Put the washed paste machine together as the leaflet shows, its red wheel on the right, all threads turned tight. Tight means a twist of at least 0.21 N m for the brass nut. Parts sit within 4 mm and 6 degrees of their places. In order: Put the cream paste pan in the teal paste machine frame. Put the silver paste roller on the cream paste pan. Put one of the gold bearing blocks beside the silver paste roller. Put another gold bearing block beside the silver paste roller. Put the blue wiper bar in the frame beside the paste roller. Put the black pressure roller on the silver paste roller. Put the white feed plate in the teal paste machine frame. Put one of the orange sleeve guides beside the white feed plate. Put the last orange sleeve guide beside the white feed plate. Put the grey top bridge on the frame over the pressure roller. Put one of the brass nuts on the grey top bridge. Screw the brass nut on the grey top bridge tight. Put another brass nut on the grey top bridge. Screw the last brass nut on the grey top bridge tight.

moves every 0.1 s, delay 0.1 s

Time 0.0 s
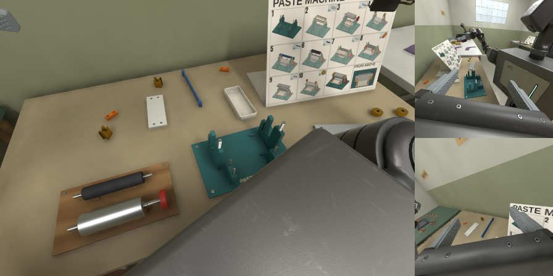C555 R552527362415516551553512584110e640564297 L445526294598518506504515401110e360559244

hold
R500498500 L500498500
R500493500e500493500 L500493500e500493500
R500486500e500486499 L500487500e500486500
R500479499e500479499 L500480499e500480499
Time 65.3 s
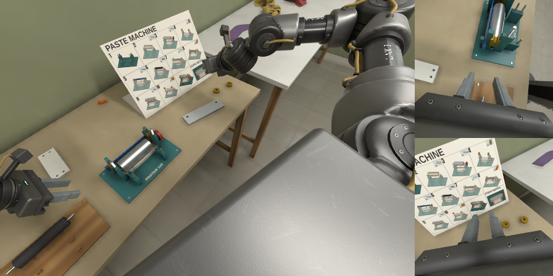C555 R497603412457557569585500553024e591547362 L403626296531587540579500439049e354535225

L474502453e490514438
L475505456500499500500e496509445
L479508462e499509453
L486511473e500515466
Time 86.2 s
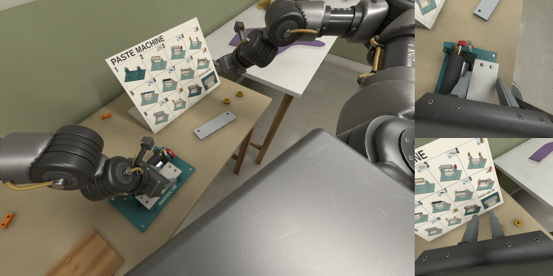C555 R510601404461567563585500553024e599543357 L467631310529587541582500442055e389550277

L500505500
L500505500
L500505500
L500504500
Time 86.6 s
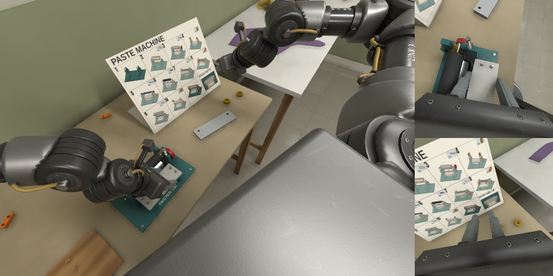C555 R510601404461567563585500553024e599543357 L467634310529587541582501442055e389552277

hold
hold
L500501499500500500510
L500501499500500500508
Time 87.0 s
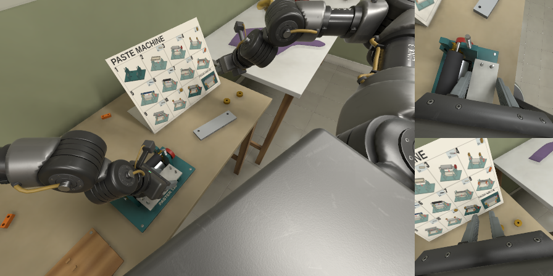C555 R510601404461567563585500553024e599543357 L467634310529586541582501442055e389553277

hold
L500500500
L500498500
L500491500
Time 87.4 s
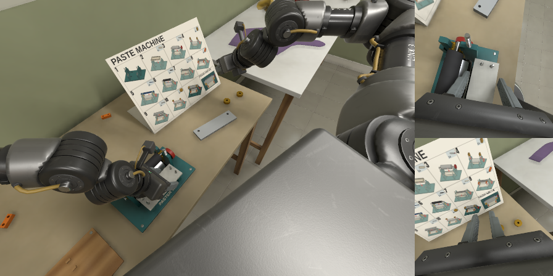C555 R510601404461567563585500553024e599543357 L467635310529586541582501442063e389554277

L500481500
L500468500
L499460500
L499460501e501459496
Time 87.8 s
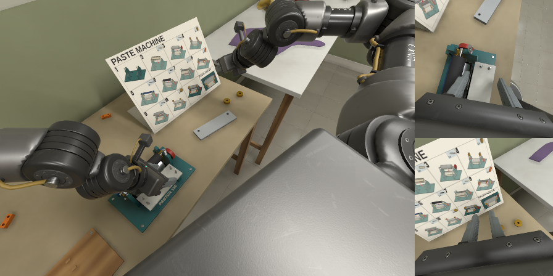C555 R510601404461567563585500553024e599543357 L467625310529586541582501442063e389547277

L497467503500499500500e498467494
L488478512500497499500e491481490
L478488522501494499500e484493487
L467496532502491498500
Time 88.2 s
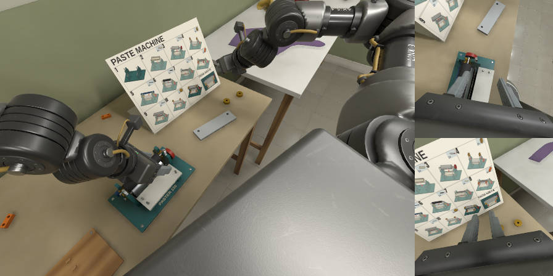C555 R510601404461567563585500553024e599543357 L465614312528586542583500444063e388534274

L461499537503488498500
L459502540504485498500
L459503541504483499500
L459505541505482499500
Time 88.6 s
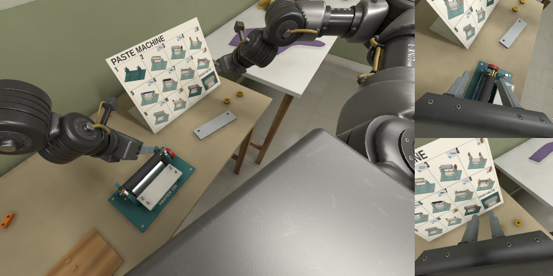C555 R510601404461567563585500553024e599543357 L449613328522583551592500460063e381537269

L459506540505482499500e495510497
L460507539505482499500e497509498
L461506538505481499500
L461508537506481500500
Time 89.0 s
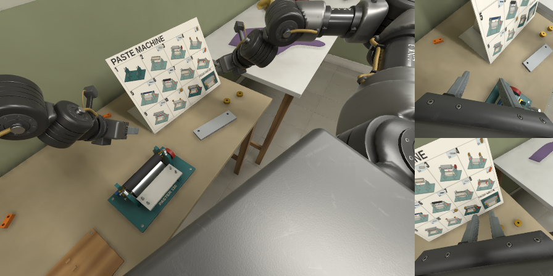C555 R510601404461567563585500553024e599543357 L432616345509580559599500485063e378541267

L462508537506481500500
L462510538506481500500
L461510539506481501500
L461513539505482501500
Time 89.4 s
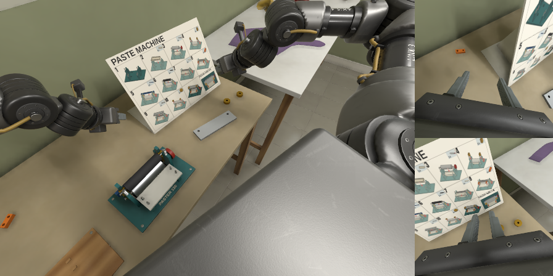C555 R510601404461567563585500553024e599543357 L416620360493575565599500512063e380547270

L461513539505482501500
L461516539505483502500e525516519
L462519538504485502500
L467521534504488502500
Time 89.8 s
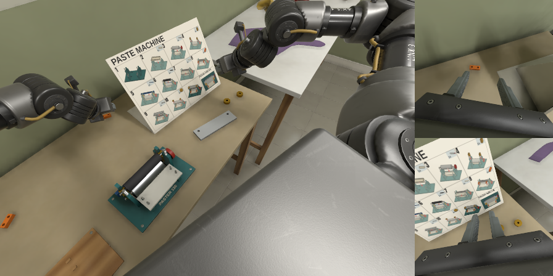C555 R510601404461567563585500553024e599543357 L399626376475571566594500535063e388554276

L472524528503491501500
L483524518502495501500
L493521508501498501500
L499513503501499501500
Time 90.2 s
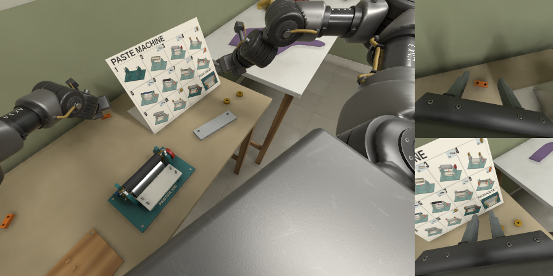C555 R510601404461567563585500553024e599543357 L389635386468569565589500545063e400564283

hold
hold
hold
L501510499500500500484
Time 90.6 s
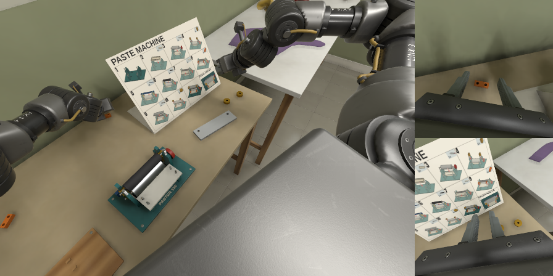C555 R510601404461567563585500553024e599543357 L389637386467568565589500546063e402567283

L502520499
L502525499
L500519500
L501512500
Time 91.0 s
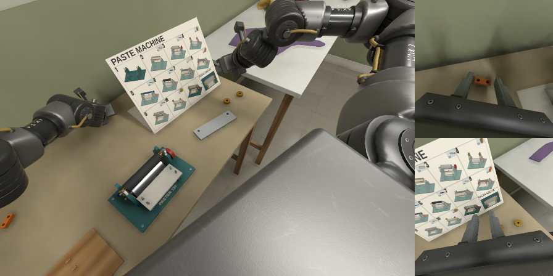C555 R510601404461567563585500553024e599543357 L389645386467569565589500546047e405571284

hold
hold
L499499499500500500460
L499499500500500500460
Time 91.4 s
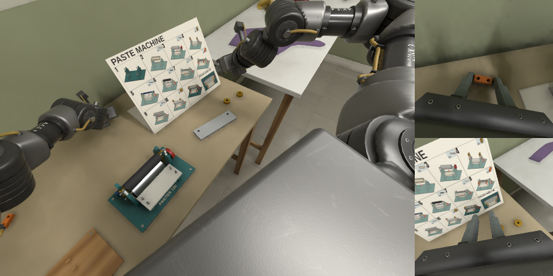C555 R510601404461567563585500553024e599543357 L389647386467568565589500546047e406573284

L500500500500500500460
L501500500500500500462
hold
hold
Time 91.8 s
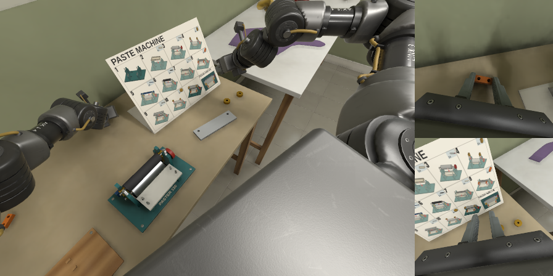C555 R510601404461567563585500553024e599543357 L389647386467568565589500546037e406573284

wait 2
L499491499
L501481498
L506470494500502500500
L514464489500504500500
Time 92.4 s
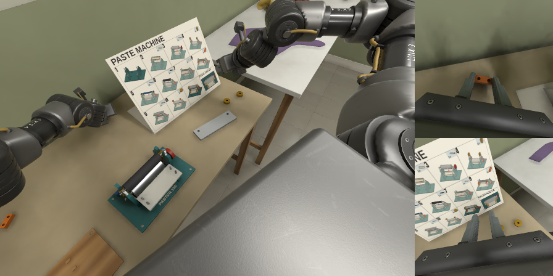C555 R510601404461567563585500553024e599543357 L390642386467568565589500546037e404570283

L522463480500507500500
L531466474500510500500
L536471470500513500500
L539475467500515500500e474475483
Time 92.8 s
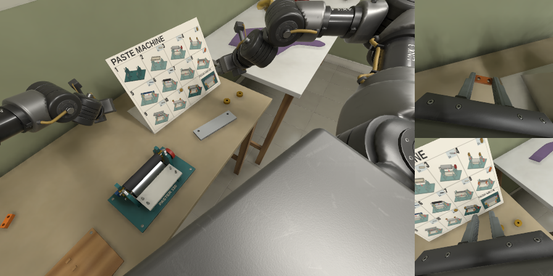C555 R510601404461567563585500553024e599543357 L400627377474568569594500535037e391559278

L540479466500517499500e476478483
L542481465499518499500
L542484464499519500500
L543485464500519500500
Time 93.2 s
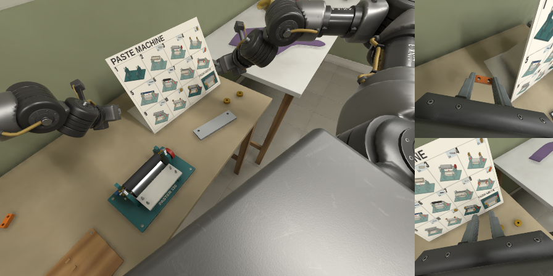C555 R510601404461567563585500553024e599543357 L416618363490568573599500513037e382549271

L544487464500520499500
L544488464499520499500
L543490464499520500500e493490492
L544491464500519500500e496491495
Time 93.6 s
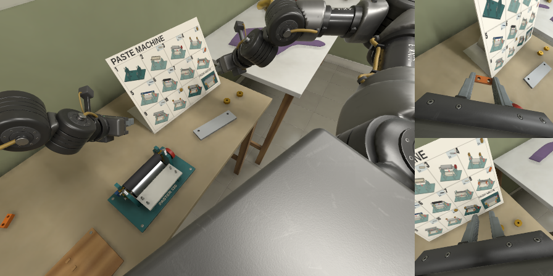C555 R510601404461567563585500553024e599543357 L434613349511568573599500485037e376545266

L545492463500519500500e498493497
L545493461500518500500e501496501
L545495462500517499500e504497504
L544496463500516499500
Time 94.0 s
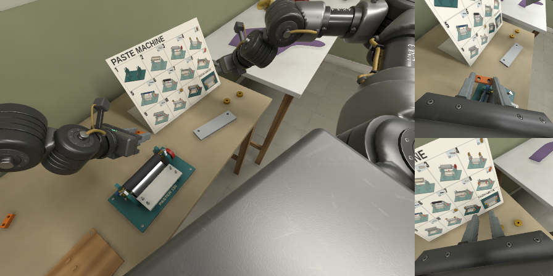C555 R510601404461567563585500553024e599543357 L450610335526568569593501463037e375542265

L543499464499514500500
L538502468499511500500
L529508476500508500500
L519515484500505500500
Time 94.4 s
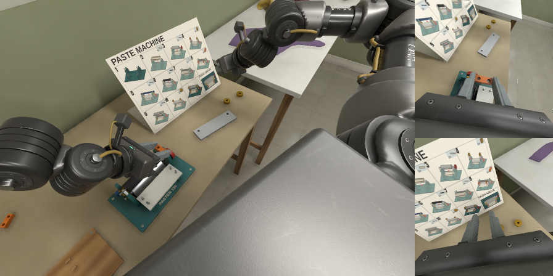C555 R510601404461567563585500553024e599543357 L468610320540568561583500445037e379542269

L508526492
L503534497
L500532499e495539495
L499525500e497530494
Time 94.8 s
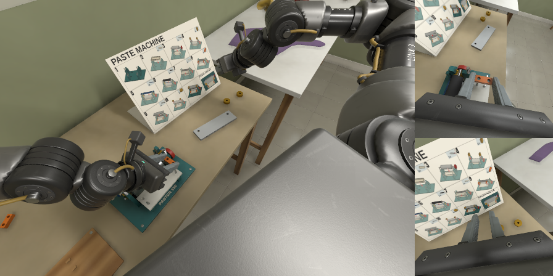C555 R510601404461567563585500553024e599543357 L472621317542568560582500442037e381553271

L499513500e497516496
Le498507498
hold
hold
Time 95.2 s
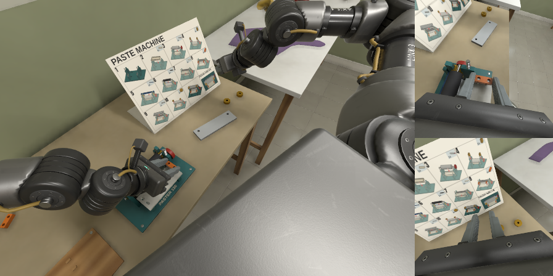C555 R510601404461567563585500553024e599543357 L472626317542568560582501443037e380561269

L500501499
L501501499500501499500
L501502499
L500503499
L500505499
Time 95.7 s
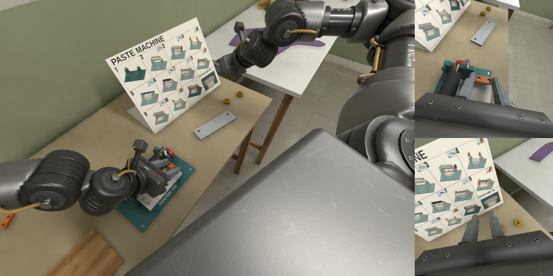C555 R510601404461567563585500553024e599543357 L472627316543568560581500442037e379563268

L500506500
L500506500
L500505500e500504499
L500505500e500502500
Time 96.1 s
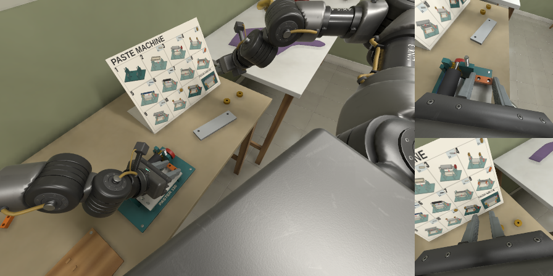C555 R510601404461567563585500553024e599543357 L472629316543568560581500442037e379566267

L500505500
L500505500
L500505500
L500504499
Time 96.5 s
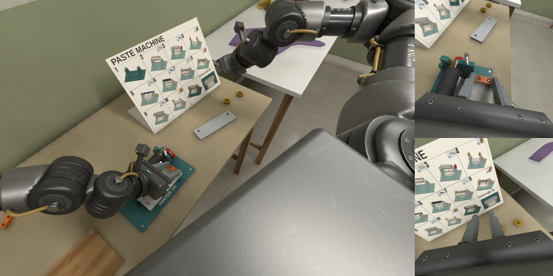C555 R510601404461567563585500553024e599543357 L472631316543568560581500442037e379567267

hold
hold
L500501500500500500510
L500501500500500500508
hold
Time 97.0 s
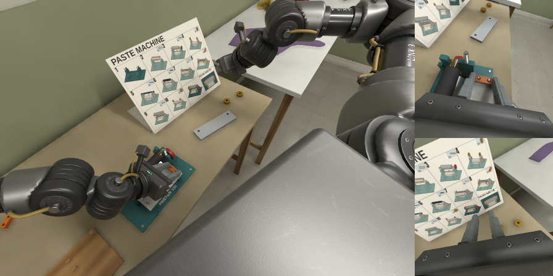C555 R510601404461567563585500553024e599543357 L472632316543567560581500442037e379568267

hold
L500495500
L500487499
L495479498
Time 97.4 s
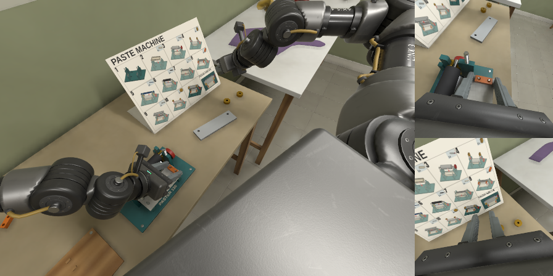C555 R510601404461567563585500553024e599543357 L472631316543567560581500442045e379568267

L487474496499499501500
L474474493498497502500
L461477489496496502500
L451483486495495503497e474461472
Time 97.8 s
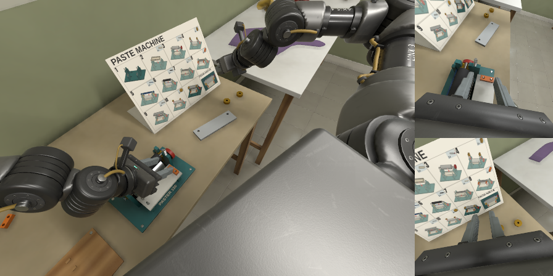C555 R510601404461567563585500553024e599543357 L465621314540569560583500444045e376556266

L446487485494494504500
L446491485493493504500
L445494485492492504500
L444496484491492505500
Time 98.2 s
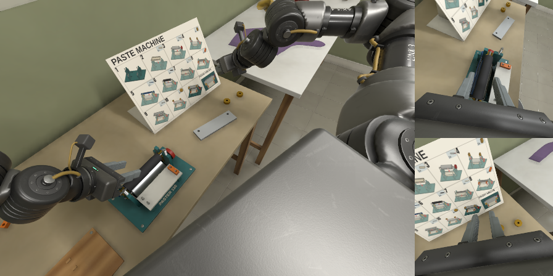C555 R510601404461567563585500553024e599543357 L443616308532576557588500452042e366542253

L444498484491492505500e484477464
L444499484491491504500e487480465
L445501485491491504497
L444502484490491504500
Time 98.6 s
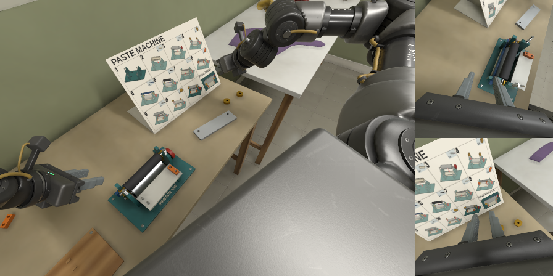C555 R510601404461567563585500553024e599543357 L420615301521584550593500463042e358533237

L444503484490491504500
L445504484490491503500
L445506484490491503500e496494478
L445507484490491503500e496496480
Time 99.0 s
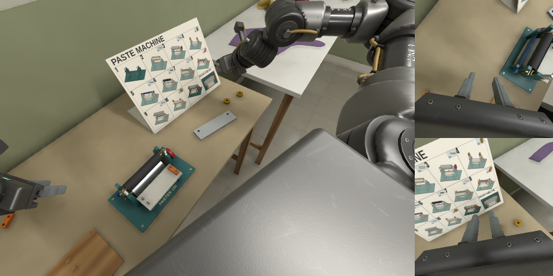C555 R510601404461567563585500553024e599543357 L398616295511591540597499475039e354531224

L446509485491491503500e497499484
L447511485491491502500e497501486
L446513485491492502500e497503489
L448515485492493501500e497506491
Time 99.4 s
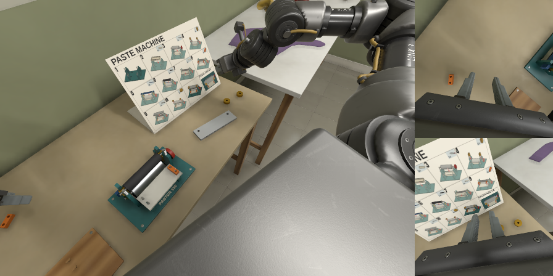C555 R510601404461567563585500553024e599543357 L378620289505595530599500486039e353530216

L450519485493494501500e497509494
L455524487494495501500e497512497
L461530489495496501500e498514503
L474531492497497501500
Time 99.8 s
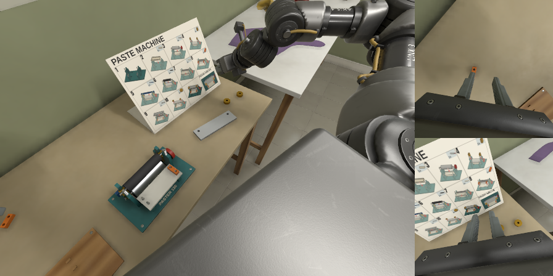C555 R510601404461567563585500553024e599543357 L356629282502598519600499495039e351534213

L487527496
L496518499
L500508500
L500502500
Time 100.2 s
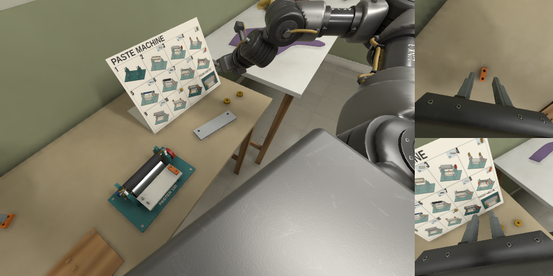C555 R510601404461567563585500553024e599543357 L350639281501598517600500497039e351539215

hold
hold
L500510500500499500484
L501520500e499515503
L501524500e499523503
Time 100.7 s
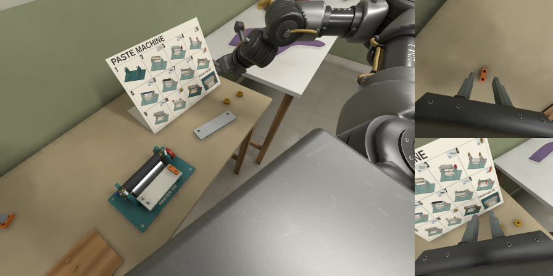C555 R510601404461567563585500553024e599543357 L350639281500598518600500497039e351540215

L500520501
L500511500
L500503500
hold
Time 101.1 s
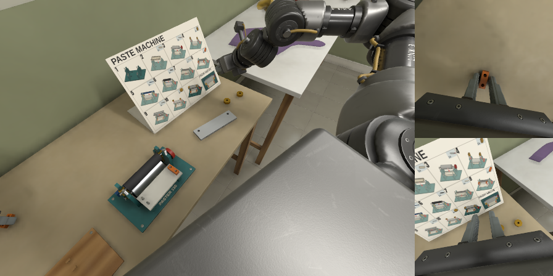C555 R510601404461567563585500553024e599543357 L351648281500599517600500498023e351547216

L500500500500500500477
hold
L500500500
hold
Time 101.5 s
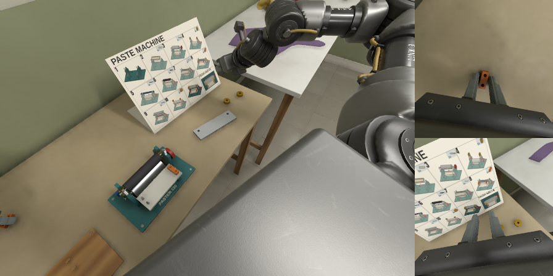C555 R510601404461567563585500553024e599543357 L350648281500598517600500498019e350547216

hold
hold
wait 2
L500491500
L502481500
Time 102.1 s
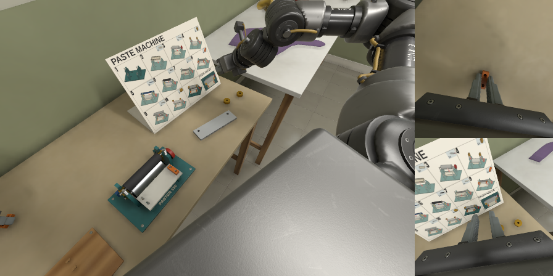C555 R510601404461567563585500553024e599543357 L350648281500598517600500498013e351547216

L509469501500498500500
L518464501499496500500
L530462503499493500500
L540466504500491500500
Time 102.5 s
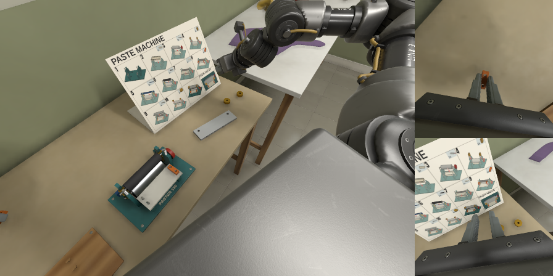C555 R510601404461567563585500553024e599543357 L354637281500598518600500501013e351541214

L546471505500488500500
L548476505499487500500e508481523
L551479506499485499500e510480529
L552481506500485499500e513481533
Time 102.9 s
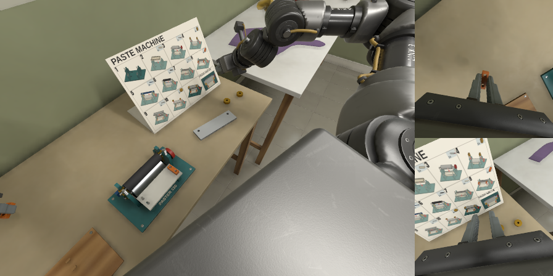C555 R510601404461567563585500553024e599543357 L372625283496598517599501516013e353534219

L553483505500484500500e517483539
L553486505499483500500e521482544
L554487505499483499500e527480547
L554488506500483499500
